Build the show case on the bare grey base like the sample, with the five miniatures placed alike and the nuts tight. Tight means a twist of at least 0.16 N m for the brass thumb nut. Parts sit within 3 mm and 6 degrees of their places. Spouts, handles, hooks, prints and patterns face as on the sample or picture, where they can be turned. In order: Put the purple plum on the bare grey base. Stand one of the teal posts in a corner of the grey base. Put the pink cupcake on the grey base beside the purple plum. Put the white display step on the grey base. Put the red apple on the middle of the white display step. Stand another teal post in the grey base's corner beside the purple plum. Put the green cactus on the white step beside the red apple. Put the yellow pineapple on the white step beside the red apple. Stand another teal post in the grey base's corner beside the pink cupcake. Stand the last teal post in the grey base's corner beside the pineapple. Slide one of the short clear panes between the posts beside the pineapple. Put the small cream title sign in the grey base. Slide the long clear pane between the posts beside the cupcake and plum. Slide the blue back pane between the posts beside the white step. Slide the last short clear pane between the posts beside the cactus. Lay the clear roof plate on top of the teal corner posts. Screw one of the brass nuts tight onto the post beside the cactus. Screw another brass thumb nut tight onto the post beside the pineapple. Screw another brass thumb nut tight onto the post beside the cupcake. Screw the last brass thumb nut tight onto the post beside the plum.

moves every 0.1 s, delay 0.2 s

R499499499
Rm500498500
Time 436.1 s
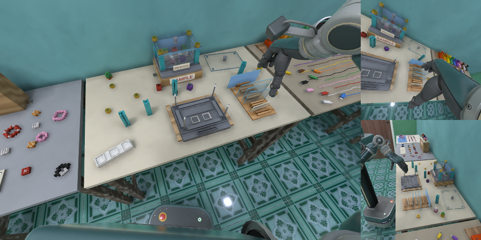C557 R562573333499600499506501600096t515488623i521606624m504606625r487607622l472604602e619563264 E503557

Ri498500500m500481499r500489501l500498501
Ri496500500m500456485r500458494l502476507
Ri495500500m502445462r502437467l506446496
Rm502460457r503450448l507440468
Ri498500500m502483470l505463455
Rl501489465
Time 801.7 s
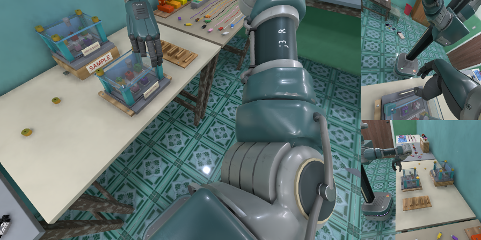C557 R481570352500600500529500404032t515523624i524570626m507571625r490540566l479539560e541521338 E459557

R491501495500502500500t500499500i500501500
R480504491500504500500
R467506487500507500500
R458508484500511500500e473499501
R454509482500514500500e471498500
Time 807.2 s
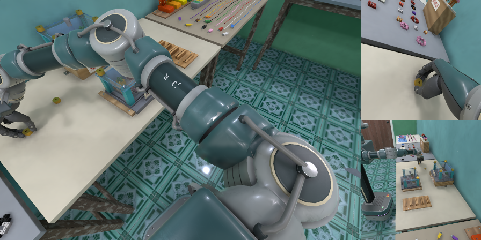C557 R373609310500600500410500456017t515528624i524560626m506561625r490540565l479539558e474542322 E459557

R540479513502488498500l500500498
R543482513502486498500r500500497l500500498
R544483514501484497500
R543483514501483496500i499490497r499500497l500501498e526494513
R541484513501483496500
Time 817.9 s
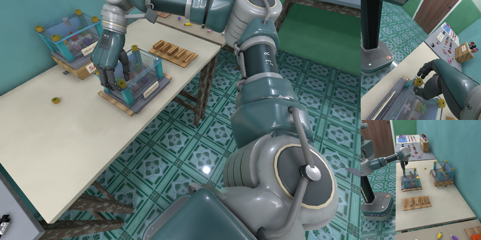C557 R455582338500600500466499406030t515524624i523569625m506570625r490540566l479539560e541541343 E459557

R500499499502448499500e455494497
R500500499501448499500e462482493
R500499499501447499500e467462487
R500499499502447500500e471454483
R501500500502453500500e479465485
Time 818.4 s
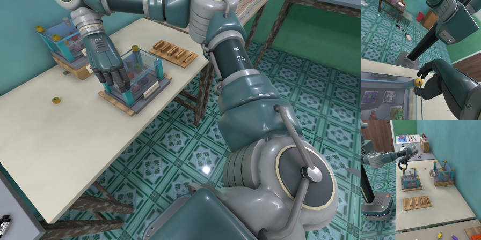C557 R455583338500600499559499419030t515524624i523569625m506570625r490540566l479539560e518537342 E459557

R501500500501463500500e487479490
R500500500500476499500
R500500499500489500500
hold
hold
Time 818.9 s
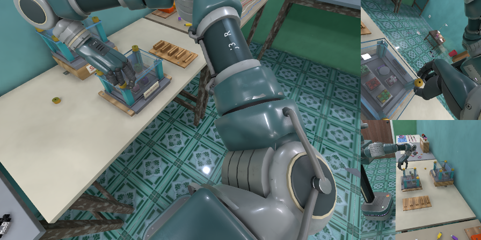C557 R456583339500600500596500474030t515524624i523569625m506570625r490540566l479539560e509521336 E459557

hold
R499499498500502500500t500505500i500495500m500495500
R499500498500503500500
R500500499500503500500t500505500i500495500m500495500
R500500499500504500500t500503499i500499499m500499499e499498499
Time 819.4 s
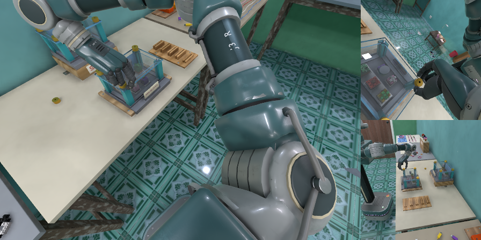C557 R455583338500600500596500473026t515526624i524567625m506567625r490540566l479539560e509522336 E459557

R500499499500508500500t501507498i500499499m500498499r500501498l500500498
R500499498500513500500t501511497i499497499m500497498r500500497
R501500498500522499500t501511497m500496498l501500497
R501500498500530499500t501511497i499495499m500495498r500500497e507504503
R500500498500541500500r500500497l501501497
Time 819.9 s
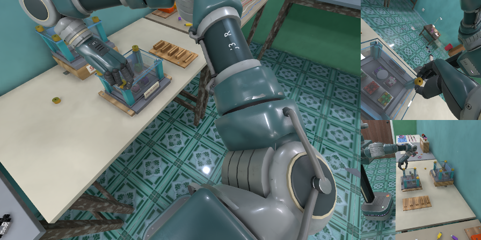C557 R455583338500600500590500457019t515530624i523564625m506564624r490540564l479539558e510522336 E459557

R500499498500550500500i500495499m500496499r500500497e523503506
R500500498500554500500r500500497l500500498
R500500497500554500500t502511497r500500497l500500498
R500499498500554501500e549516508
R500499498500555500500
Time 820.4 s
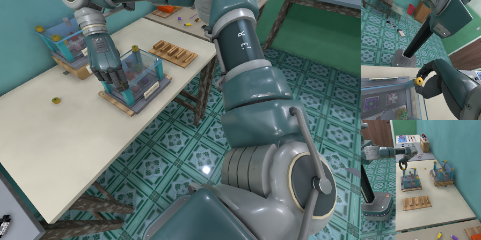C557 R455583338500600500527500404018t514530624i524563625m506563624r491540559l479540554e519523339 E459557

R500500498500555500500r499501499l500501499
R499500498500554500500
R499499498500554500500
R499499498500554500500r500501499l500501499
R499500498500549501500
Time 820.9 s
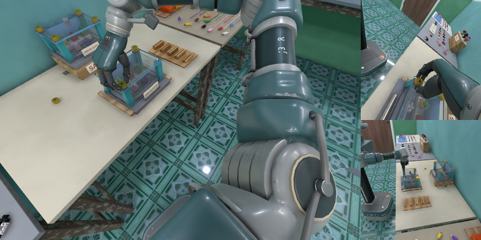C557 R455583338501600500432500426018t515530624i524563625m506563624r490541557l479541552e545528340 E459557

R498500498500544501500
R498499498500540500500r500501499e512479488
R498499498500537500500
R498500499501535500500e500479491
R499500499501535500500e497493498
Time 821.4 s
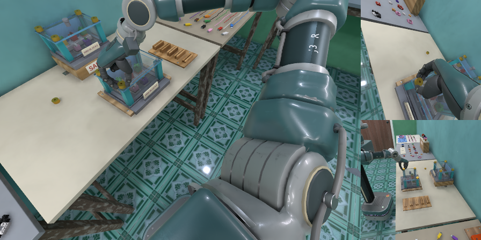C557 R455583338500600499400500502018t514530624i524562625m506563624r490542556l478542551e559522334 E459557

R499499499500537499500t504512497r499501500e493505505
R499499500500540499500e486509509
R499499500501544499500e477506511
R499499500501550500500
R499499500500554500500
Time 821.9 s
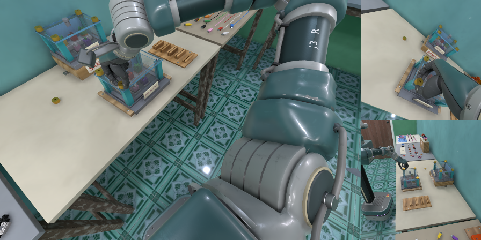C557 R455583338500600499424501565018t514530624i524562625m506563624r490543556l478542551e556518333 E459557

R499499500500555499500e445478498
R499499500500555498500
R500499500500555498500e445486493
R500499500500551498500e453487490
R500499500501540498500
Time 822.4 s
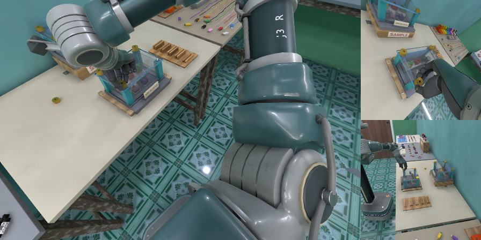C557 R455583338499600499512501599018t515530624i524563625m506563624r489543556l478542551e532511335 E459557

R500498499501527498500
R501499499500513499500
hold
hold
R500499499
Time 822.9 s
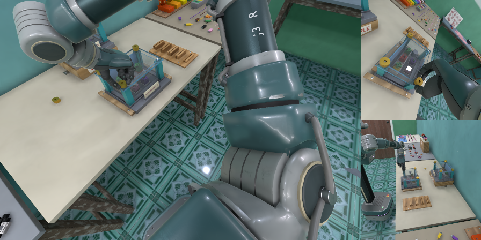C557 R455583339499600500561500580018t515530624i524563625m506563624r489543556l478542551e517508332 E459557

hold
Rt501506499i499497500m500498500
R500498499500498500500t500501500i500499500m500499500
R500498499500495500500t500499500i500501500m500501500
R500498499500492500500t500499500i500502500m500502500
R500498499500482500500t500499500i500503500m500503500
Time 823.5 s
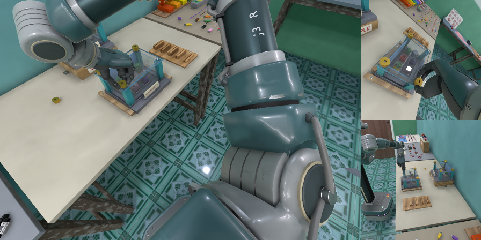C557 R455582339500600500559500581019t515529624i524563625m506563625r489543556l478542551e518508332 E459557

R500498499500464500500t500498500i500503500m500503500e528500503
R500499499501452500500t500497500
R500499498501447501500e550511507
R500500498500446501500i500501500m500501500r500499502l500499501
R500500498500447500500i500502500m500502500r501497504l501497503e555523504
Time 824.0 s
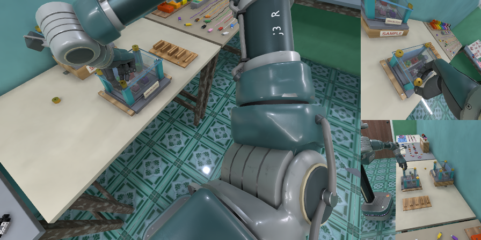C557 R455582339500600500504500600026t515526624i524567625m506567625r489543556l478542551e529509333 E459557

R499500498501448500500r500498506l501498505
R499499498501451501500r500499504l500499503e543525499
R500500499500454501500l500500502
R500500499500457501500r500500502l501499502
R500500499500459500500l501500502
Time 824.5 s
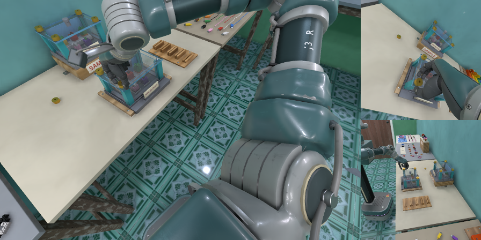C557 R455582338501600500421500561029t515525624i524569625m506569625r490540562l478539556e554520335 E459557

R499499499500460500500r500500502e507527506
R499499499500459500500r500500502l500500502e501533509
R501500500500459500500r500500502e493532510
R501500499500455500500l500500501
R500500499500451500500r500500501
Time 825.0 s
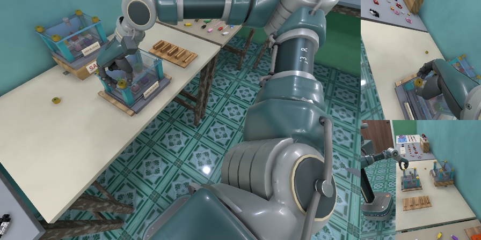C557 R455582338501600500401501489029t515525624i524569625m506569625r490540565l479539559e560533337 E459557

R500500498500449500500
R500499498500447500500e458505510
R500499499501446501500
R500499499501446501500e452499505
R500500499501447499500
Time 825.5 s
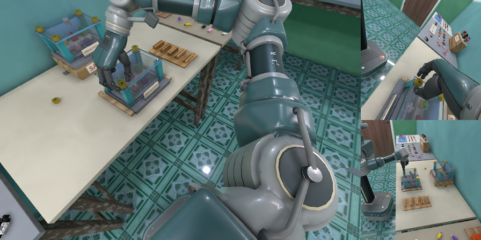C557 R455582338500600500449500414029t515525624i524569625m506569625r490540566l478539559e545540342 E459557

R500499499501447499500e452497499
R500500499501446499500e455491496
R500500499501446499500e463476491
R500500499502447500500e467462487
R500500499502447500500e473457483
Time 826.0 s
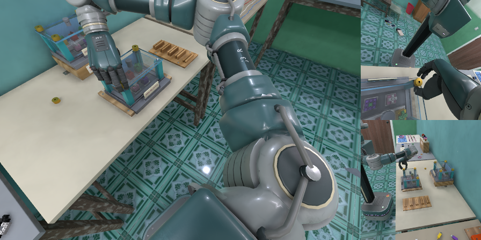C557 R455583338499600499545499411029t515525624i524569625m506569625r490540566l478539559e521539343 E459557

R501500500501454499500e480467485
R501500499500464499500e488481490
R500501500500479500500
R500500499501492500500
hold
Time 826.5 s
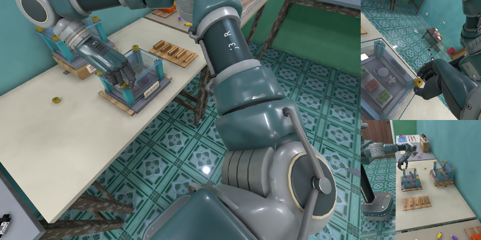C557 R456583339500600499596500471029t515525624i524569625m506569625r490540566l478539559e509522336 E459557

R500499498500500500500
hold
Rt500501500i500499500
R500500499500501500500t500505500i500495500m500496500
R500500499500503500500
R500500499501503500500t500504500i500496500m500496500
R500499499500503500500t500503499i499500500m500501500
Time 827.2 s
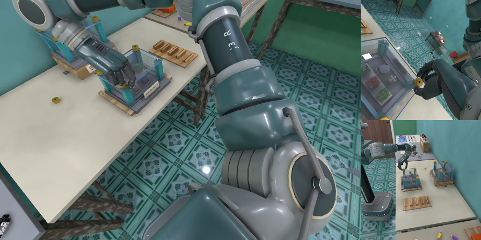C557 R455583339500600500597500474027t515526624i524567625m506568625r490540566l478539559e509521336 E459557

R500499498500507500500t500507498i499498499m500499499r500500498l501501499
R500500498500512500500t501511497i499496499m500497499r500500497l501500497
R500500499500519500500t501512497i500496499r500500497l501500497e503501501
R501499498500527500500t502512497i500494499m500496499r500500497l501500497
R501499498500537500500m499495498r500500497e512503504
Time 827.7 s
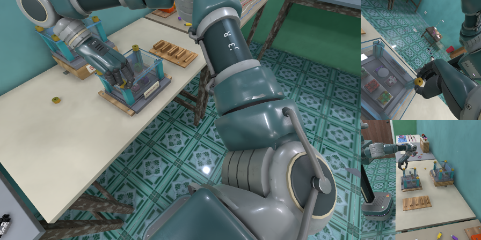C557 R455583339500600500593500462020t515529624i523564625m506565624r490540564l479539558e509522336 E459557

R500500498500547500500i499494498r500500497l500500498
R500500498500553500500t503512497r500500497l500500498e528503507
R500500498500554500500m500496499l500501498
R499500497500554500500r500501497l500501498e545516509
R499499498500555501500
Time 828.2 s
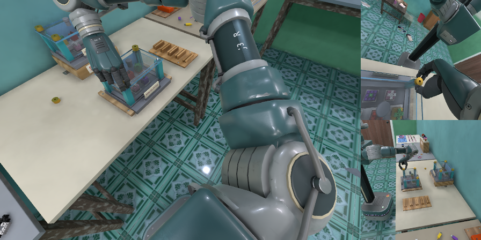C557 R455583338500600500543500410018t514530624i524563625m506563624r490540560l479539554e518523339 E459557

R500499499500555501500
R500499498500554500500i499494499r500501499l500501499
R499500498500554500500
R499500498500554500500
R499499498500550501500t502510497m500497499r499501499l500501499
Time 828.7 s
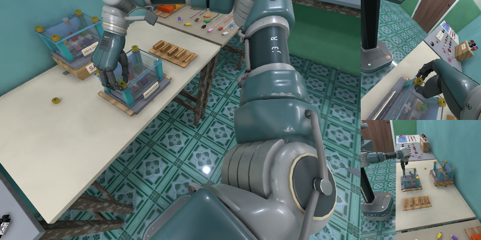C557 R455583338500600500446501416018t515531624i524563625m506563624r490541557l478540552e543528340 E459557

R498500498500545501500t502509497i499495498
R498500499500541501500t502508498m500498500r500501499e515482488
R498499499499538500500i499497499
R499499499500536500500t503512497i499496499m500498499r500501500
R499500499500535500500e499490496
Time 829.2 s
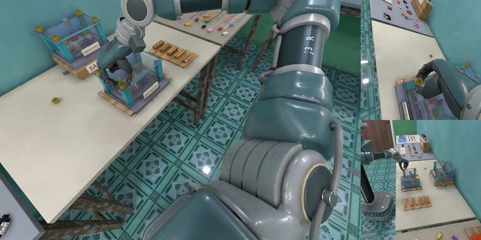C557 R455583338500600500401500489018t514529624i524562625m506563624r490542556l478542551e559523334 E459557

R499500499500536500500e495503503
R499500500500539500500e489507507
R499499500501542499500m500497499e481509511
R499499500500548499500
R499499501500553499500
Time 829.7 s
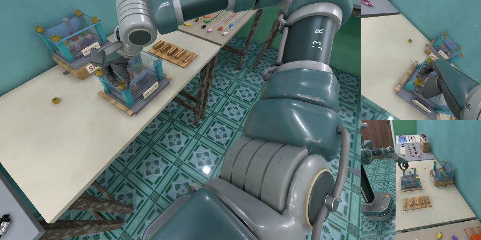C557 R455583338499600499416500554018t514530624i524562625m506563624r490543556l478542550e557518333 E459557

R499499500500555499500
R500499500500556499500e445481497
R501499500500556499500
R500499500500553498500e450487491
R500499499500543498500
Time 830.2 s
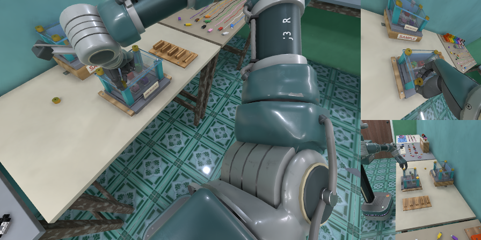C557 R455583339499600499495501600018t514530624i524563625m506563624r490543556l478542550e535512335 E459557

R501498499500531498500
R501499499500517499500
hold
hold
hold
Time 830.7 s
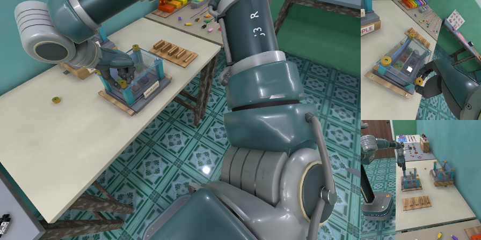C557 R455583339499600500559500581018t515530624i524563625m506563624r490543556l478542550e518509332 E459557

R500498499500499499500t502508498i499496499m500498499
R500497499500497499500t501502500i500499500m500499500
R500497499500493500500t500499500i500501500m500501500e505496499
R501497499500487501500t500499500i500501500m500501500
R500498499500472500500t500499500i500502500m500502500
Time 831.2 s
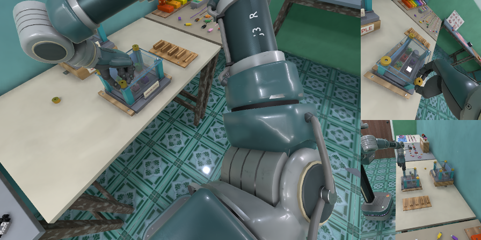C557 R455582339500600500556500583020t515529624i524564625m506564625r490543556l478542550e518509332 E459557

R500499499500457500500t500498500i500503500m500503500
R500499499501449501500t500497500i500503500e547509506
R500499498501448501500i500503500
R499500497501448500500m500501500r500500503l500500502e551519504
R499500498500448500500m500502500r500500504l500499503
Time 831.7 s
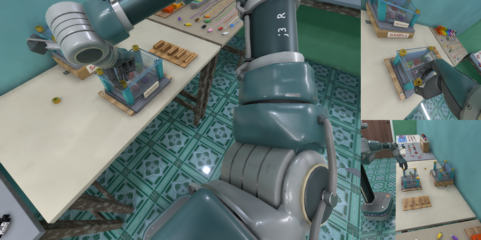C557 R455582339500600500492500600026t515526624i524567625m506567625r490543556l478542550e533510334 E459557

R500500498500450500500r500496505l501498506
R500500499500452501500r500498505l501499503e539525499
R500500499500455501500r500500504l501498503
R500499499500458501500m500500501r500501503l501498503
R499500499500460500500r500500502e510525504
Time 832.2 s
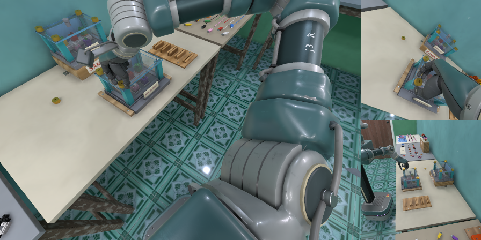C557 R455582339501600500415500553029t515525624i524569625m506569625r490540562l478540556e556522335 E459557

R499500499500460500500l500500502e502531508
R500500499500458500500r500499501e495534510
R501500500500455500500r500499501e487530511
R501500499500451500500
R500499498500448500500
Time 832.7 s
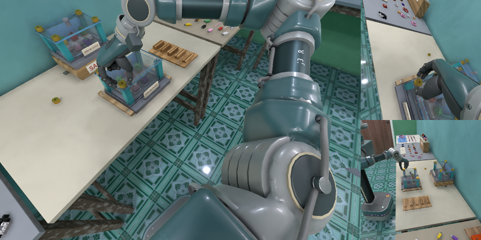C557 R455582339501600500402501479029t515525624i524569625m506569626r490540565l479539559e560535338 E459557

R499499498500447501500
R500500498500448501500e457501508
R500500499501448500500
R500499499501448500500e451496503
R500499499501448499500
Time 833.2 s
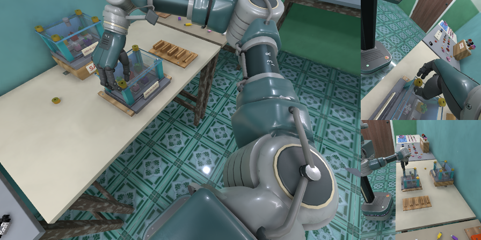C557 R455582338499600499461499408029t515525624i524569625m506569626r490540566l479539559e542541343 E459557

R501499499502448499500e457493497
R500501499502447499500e459485494
R500501499501447500500e465468489
R500500499501448500500e470457485
R501499500502454499500e477461484
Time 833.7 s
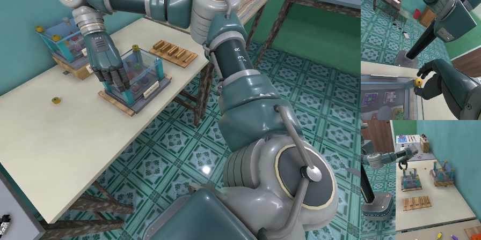C557 R455583338499600499554500416029t515525624i524569625m506569626r490540566l479539559e519538342 E459557

R501500500501462499500e484473487
R500501500500473500500
R500502499500484500500
R500502498501492500500
hold
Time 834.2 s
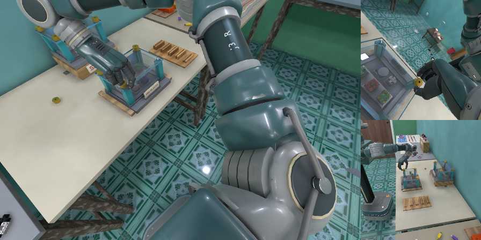C557 R455583339500600499595500470029t515525624i524569625m506569626r490540566l479539559e509521336 E459557

hold
R499500499500502500500t499501500i500499500m500498500
R500500499500503500500t499505500i500495500m500494500
R500500499500503500500
R500499499500504500500t500502500i499499500m500499500
